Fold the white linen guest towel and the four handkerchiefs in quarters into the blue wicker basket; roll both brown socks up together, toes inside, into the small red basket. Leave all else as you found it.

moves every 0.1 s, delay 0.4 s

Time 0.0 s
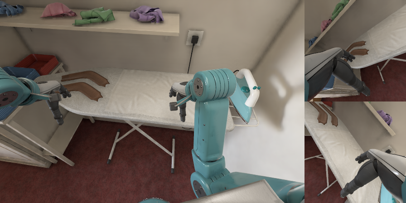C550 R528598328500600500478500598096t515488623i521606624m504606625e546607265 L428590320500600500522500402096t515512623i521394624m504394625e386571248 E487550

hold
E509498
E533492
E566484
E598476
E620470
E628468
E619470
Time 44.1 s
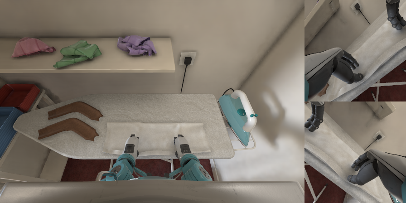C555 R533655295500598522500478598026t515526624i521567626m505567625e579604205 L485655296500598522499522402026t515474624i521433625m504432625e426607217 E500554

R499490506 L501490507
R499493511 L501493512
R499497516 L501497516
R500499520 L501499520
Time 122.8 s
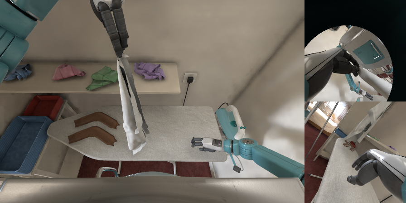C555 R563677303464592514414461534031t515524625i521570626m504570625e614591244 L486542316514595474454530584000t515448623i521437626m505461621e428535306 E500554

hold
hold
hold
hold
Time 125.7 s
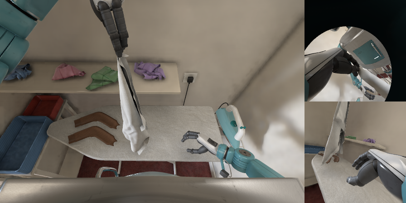C555 R545660300434575508458455579037t515521625i521573626m504573625e609595226 L486542316514595474454530584000t515448623i521437626m505461621e428535306 E500554

R481497499492511510500e480508486
R481497499492511510500
R481498500491511511500
R480498500491511511500e474508486
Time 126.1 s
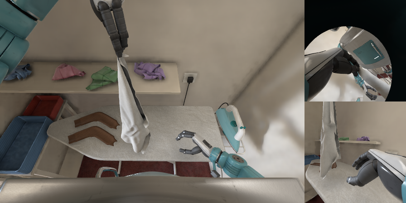C555 R537657300424564510479461589037t515521625i521573626m504573625e603599219 L486542316514595474454530584000t515448623i521437626m505461621e428535306 E500554

R480499500492511510500
R480500499492511510500
R480500499491511510500
R479501499491511510500
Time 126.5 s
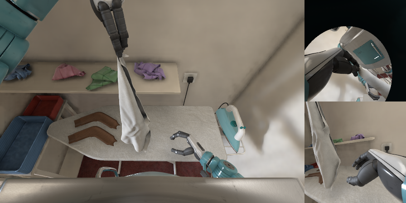C555 R529655300417554516500471596037t515521625i521573626m504573625e594602214 L486542316514595474454530584000t515448623i521437626m505461621e428535306 E500554

R479500500492510509500
R478502501494508507500
R477505504496505504500
R477507507
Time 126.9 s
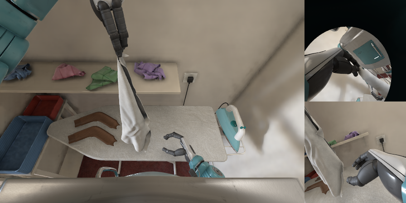C555 R520654300413543524519485597037t515521625i521573626m504573625e582604208 L486541316514595474454530584000t515448623i521437626m505461621e428535306 E500554

R477507510500500500500
R478505512
R481503513
R485501512
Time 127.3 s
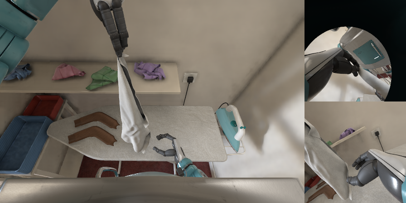C555 R509655301412534532534500594037t515521625i521573626m504573625e570606206 L486541316514595474454530584000t515448623i521437626m505461621e428535307 E500554

R489500510
R492500508e499502510
R496500504
hold
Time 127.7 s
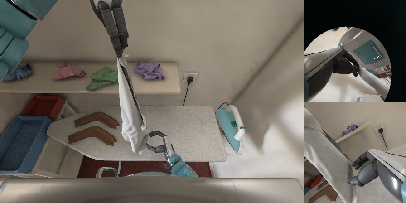C555 R501657305412534532534500594037t515521625i521573626m504573625e561608212 L486541316514595474454530584000t515448623i521437626m505461621e428535306 E500554

hold
hold
hold
hold
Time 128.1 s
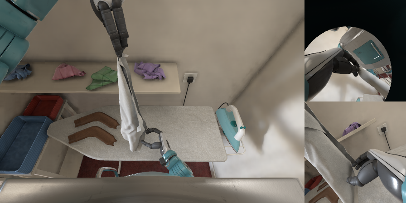C555 R496658309412534532534500594037t515521625i521573626m504573625e559609215 L486542316514595474454530584000t515448623i521437626m505461621e428535306 E500554

hold
hold
hold
hold
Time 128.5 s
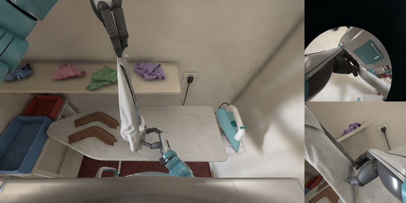C555 R496658309412534532534500594037t515521625i521573626m504573625e559609215 L486542316514595474454530584000t515448623i521437626m505461621e428535306 E500554

hold
hold
hold
hold
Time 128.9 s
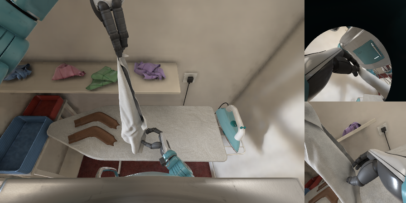C555 R496658309412534532534500594037t515521625i521573626m504573625e559609215 L486542316514595474454530584000t515448623i521437626m505461621e428535306 E500554

hold
hold
hold
hold
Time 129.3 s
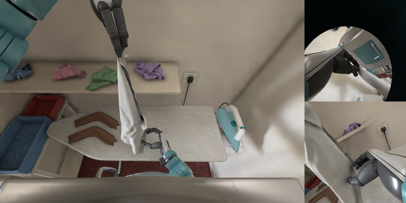C555 R496658309412534532534500594037t515521625i521573626m504573625e559608215 L486542316514595474454530584000t515448623i521437626m505461621e428535306 E500554

hold
hold
hold
hold
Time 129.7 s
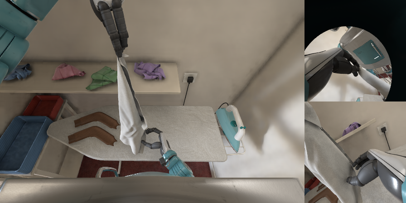C555 R496658309412534532534500594037t515521625i521573626m504573625e559609215 L486542316514595474454530584000t515448623i521437626m505461621e428535306 E500554

hold
hold
hold
hold
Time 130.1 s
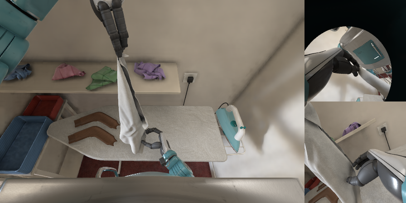C555 R496658309412534532534500594037t515521625i521573626m504573625e559609215 L486542316514595474454530584000t515448623i521437626m505461621e428535306 E500554

hold
hold
hold
hold
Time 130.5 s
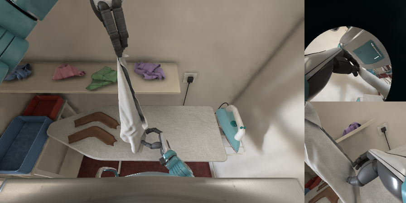C555 R496658309412534532534500594037t515521625i521573626m504573625e559609215 L486542316514595474454530584000t515448623i521437626m505461621e428535306 E500554

hold
hold
hold
hold
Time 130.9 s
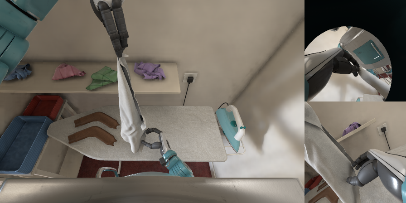C555 R496658309412534532534500594037t515521625i521573626m504573625e559609215 L486542316514595474454530584000t515448623i521437626m505461621e428535306 E500554

hold
hold
hold
hold
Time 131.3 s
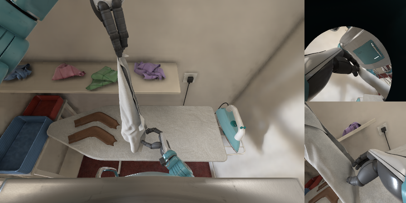C555 R496658309412534532534500594037t515521625i521573626m504573625e559609215 L486542316514595474454530584000t515448623i521437626m505461621e428535306 E500554

hold
hold
hold
hold
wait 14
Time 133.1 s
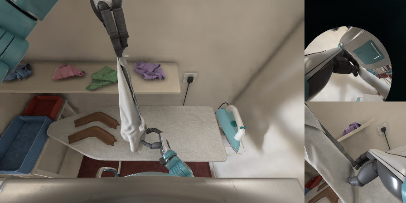C555 R496658309412534532534500594037t515521625i521573626m504573625e559609215 L486542316514595474454530584000t515448623i521437626m505461621e428535306 E500554

hold
hold
hold
hold
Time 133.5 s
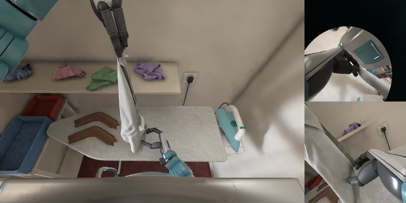C555 R496658309412534532534500594037t515521625i521573626m504573625e559609215 L486542316514595474454530584000t515448623i521437626m505461621e428535306 E500554

hold
hold
hold
hold
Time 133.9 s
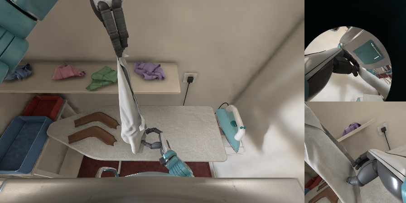C555 R496658309412534532534500594037t515521625i521573626m504573625e559609215 L486542316514595474454530584000t515448623i521437626m505461621e428535306 E500554

hold
hold
hold
hold
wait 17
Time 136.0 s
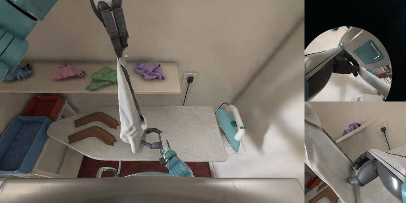C555 R496658309412534532534500594037t515521625i521573626m504573625e559609215 L486542316514595474454530584000t515448623i521437626m505461621e428535306 E500554

hold
hold
hold
hold
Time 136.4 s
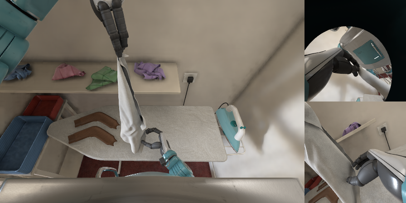C555 R496658309412534532534500594037t515521625i521573626m504573625e559609215 L486542316514595474454530584000t515448623i521437626m505461621e428535306 E500554

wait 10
R504499498
R509497495
R514494492
R519493491
R524492491
R526490492
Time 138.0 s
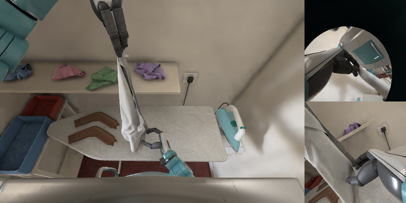C555 R496657309412534532534500594037t515521625i521573626m504573625e560608215 L486542316514595474454530584000t515448623i521437626m505461621e428535306 E500554

R527489494499499498500
R527488498498497495500
R527487502498496492500
R527487504498495489500e561486526
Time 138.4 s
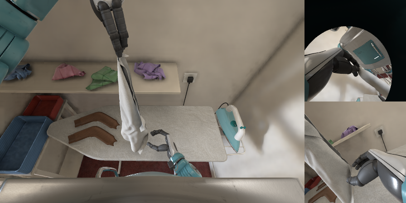C555 R505654305412535532534500594037t515521625i521573626m504573625e568607210 L486542316514595474454530584000t515448623i521437626m505461621e428535306 E500554

R527486506497495488500
R527486507497495488500
R524488508497495489500e548472542
R521490508497496491500e537472539
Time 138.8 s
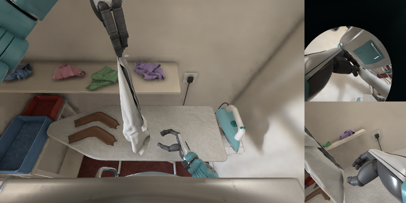C555 R517649304414542528531500595037t515521625i521573626m504573625e587604212 L486542316514595474454530584000t515448623i521437626m505461620e428535307 E500554

R516492507497497493500
R511495506498498495500
R505498503
R501499501500499499500
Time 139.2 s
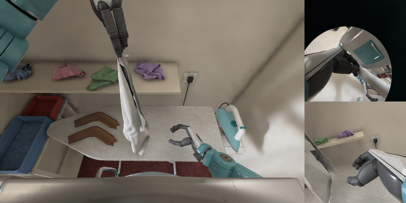C555 R528644306421558520524499597037t515521625i521573626m504573625e612594228 L486541316514595474454530584000t515448623i521437626m505461620e428535306 E500554

hold
hold
hold
hold
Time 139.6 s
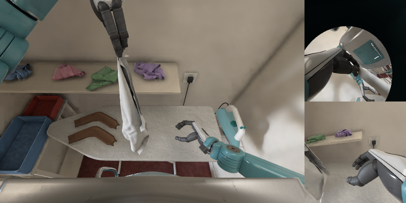C555 R534642309425564516521500598037t515521625i521573626m504573625e619587236 L486542316514595474454530584000t515448623i521437626m505461621e428535306 E500554

hold
hold
R500503500e503500506 L500503500e500501500
R500509500e505503511 L500509500e500508500
R501516501e505509512 L500516500e500516500
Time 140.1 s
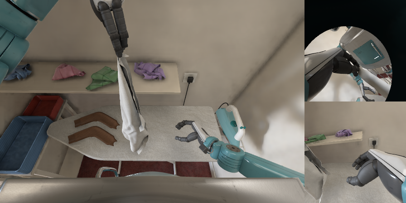C555 R534642309425564515520500598037t515521625i521573626m504573625e619587237 L486542316514595474454530584000t515448623i521437626m505461620e428535306 E500554

R500522500e503515510 L500522500e500522500
R500527500e501519508 L500527500e499525500
R500524500e501519506 L500524500e500523501
R500522500e501518505 L500522500e500522501
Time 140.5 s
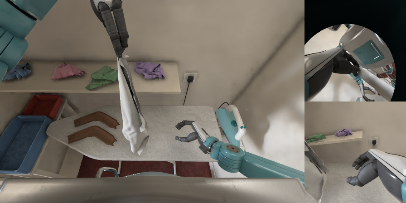C555 R534642309425564515520500598037t515521625i521573626m504573625e620586239 L486542316514595474455530584000t515448623i521437626m505461620e428535307 E500554

R500519500e502517505 L500519500e501520501
R500520500e502518505 L500520500e501521501
R500521500e502519505 L500520500e501522501
R500521500e501519505 L500521500500501500500e501523501
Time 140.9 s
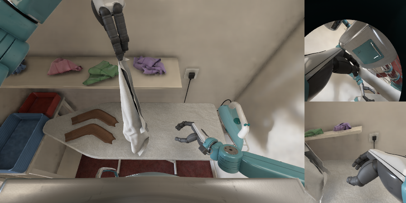C555 R534644309425564515520500598037t515521625i521573626m504573625e621584242 L486543315514595474454530584000t515448623i521437626m505461620e427536306 E500554

R500521499e501518504 L500521500e500522501
R500519500e501517505 L500519500e500521501
R500515500e503515506 L500514500e500518501
R500507500e504509505 L500507500e500511501
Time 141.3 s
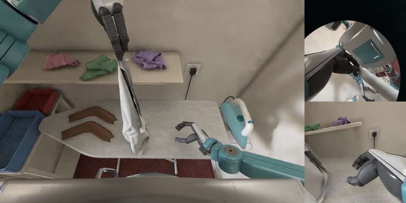C555 R534644308425564515520500598037t515521625i521573626m504573625e621584244 L486543315514595474454530584000t515448623i521437626m505461620e427537306 E500554

Re502502503
hold
hold
hold
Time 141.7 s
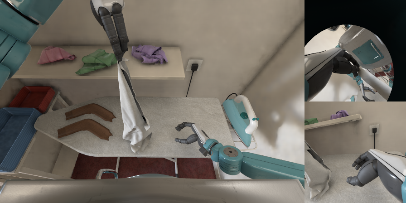C555 R534643307425564515520500598037t515521625i521573626m504573625e622582246 L486542314514595474455530584000t515448623i521437626m505461620e427536306 E500554

hold
hold
hold
hold
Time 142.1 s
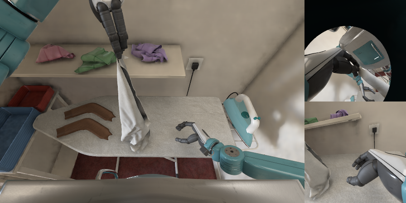C555 R534642307425564515520500598037t515521625i521573626m504573625e623581246 L486541314514595474455530584000t515448623i521437626m505461620e428535306 E500554

hold
hold
hold
hold
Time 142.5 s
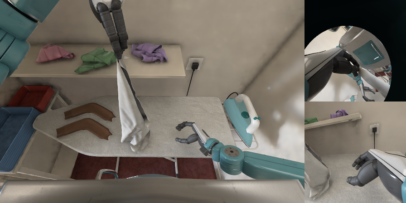C555 R534642307425564515520500598037t515521625i521573626m504573625e623581246 L486541314514595474455530584000t515448623i521437626m505461620e428535306 E500554

hold
hold
hold
hold
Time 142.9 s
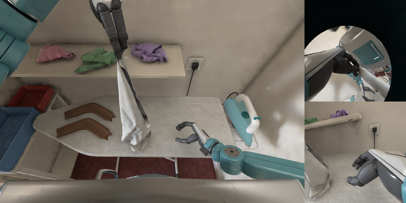C555 R534642307425564515520500598037t515521625i521573626m504573625e623581246 L486541314514595474455530584000t515448623i521437626m505461620e428536306 E500554

hold
hold
hold
hold
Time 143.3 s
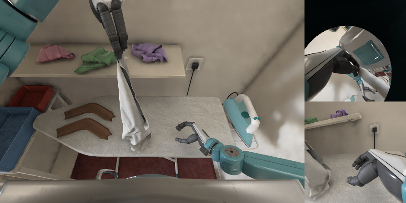C555 R534642307425564515520500598037t515521625i521573626m504573625e623581246 L486541314514595474455530584000t515448623i521437626m505461620e428536306 E500554

hold
hold
hold
hold
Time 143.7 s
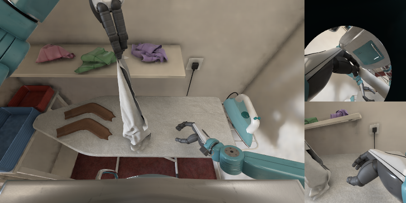C555 R534642307425564515520500598037t515521625i521573626m504573625e623581246 L486542314514595474455530584000t515448623i521437626m505461620e428536306 E500554

hold
hold
hold
hold
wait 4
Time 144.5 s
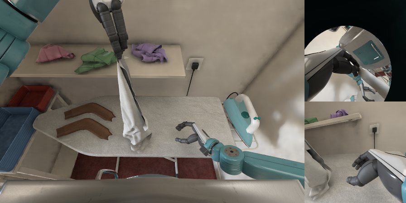C555 R534642307425564515520500598037t515521625i521573626m504573625e623581246 L486542314514595474455530584000t515448623i521437626m505461620e428536306 E500554

hold
hold
hold
hold
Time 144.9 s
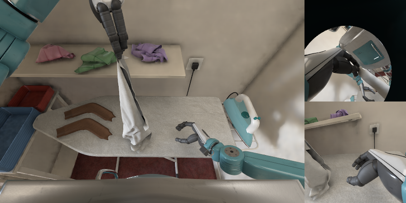C555 R534642307425564515520500598037t515521625i521573626m504573625e623581246 L486542314514595474455530584000t515448623i521437626m505461620e428536306 E500554

hold
hold
hold
hold
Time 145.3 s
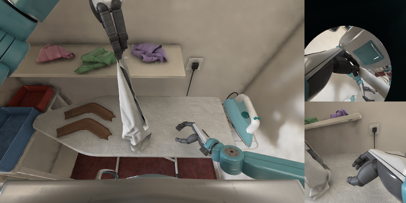C555 R534642307425564515520500598037t515521625i521573626m504573625e623581246 L486542314514595474455530584000t515448623i521437626m505461620e428536306 E500554

hold
hold
hold
hold
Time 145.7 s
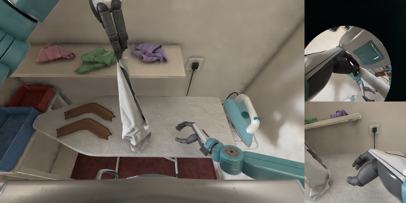C555 R534642307425564515520500598037t515521625i521573626m504573625e623581246 L486542314514595474455530584000t515448623i521437626m505461620e428536306 E500554

hold
hold
hold
hold
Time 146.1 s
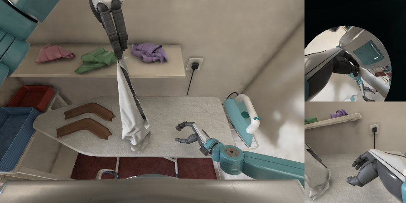C555 R534642307425564515520500598037t515521625i521573626m504573625e623581246 L486542314514595474455530584000t515448623i521437626m505461620e428536306 E500554

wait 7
R501500501 L498503499500499500500
R502499502500499498500 L494507499500497500500
R502498502500498497500 L490512499500496500500
R502498502500498496500 L487515498500495500500
R503497503500498495500 L485518498500493500500
R504497503500497494500 L483520498500493500500
R504497504500497494500 L482521497500493500500
R504497504500497494500 L482521497500492500500
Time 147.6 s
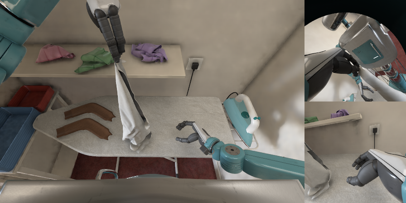C555 R534642308426566514519500598037t515521625i521573626m504573625e623580247 L483544314515596474452530583000t515448623i521437626m505461620e424538305 E500554

R504497504500497495500 L483521498500492500500
R503498504500497495500 L483520498500493500500
R503498504500497494500 L483520497500493500500
R502498504500497494500 L484521497500492500500
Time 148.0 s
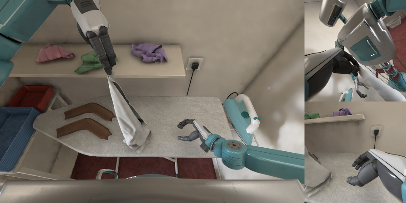C555 R536641309432572512515498599037t515521625i521573626m504573625e624577251 L476553313517596476444529577000t515448623i521437626m505461620e413545301 E500554

R501498504500496494500e500490516 L484520498500492500500e478507482
R501499505500496494500e500485522 L483520498500492500500
R502499505500497495500e498483524 L483520498500491500500
R502500505500497495500e497483524 L484520497500489500500
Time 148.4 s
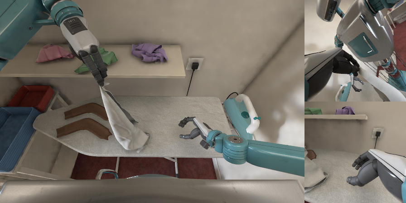C555 R538640311437577509510497599037t515521625i521573626m504573625e625574254 L469562312520596479435529570000t515448623i521437626m505461621e403551294 E500554

R502500505501497495500e496483524 L485519497500487500500
R502500504501497495500e495482523 L485519497500487500500
R501499504500497495500e493481524 L484519498500487500500
R501499505500497495500e492480524 L484520498500487500500
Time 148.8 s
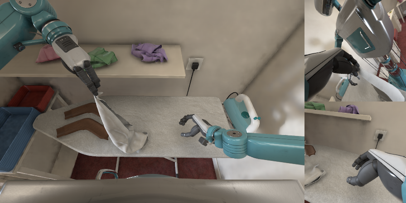C555 R539640312444582506505496600037t515521625i521573626m504573625e625568262 L462571311523596482427529561000t515447623i521437626m505461620e394554286 E500554

R501500505500497495500e490481524 L485520497500487500500
R502500505500497495500e488481523 L485519497500487500500
R501500505500497495500e486479524 L485519497500487500500
R501499505500497495500e483479524 L485519498500487500500t504475487
